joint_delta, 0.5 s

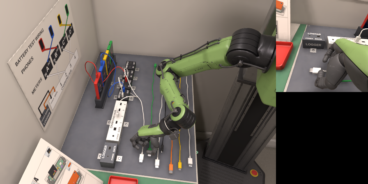R joints -18 48 134 -102 122, 371 -403 25, 44 -3 -90, -4 -100 2, 14, tips 17 26 106, 17 67 108, 6 43 74, -10 40 66. Torso joints 656. Base. Camera 778 -247 824, -63 -27 -73, -39 92 0

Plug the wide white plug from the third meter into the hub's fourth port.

R508489485509482499t500500501i500500500m500500500r500500500 B500500500
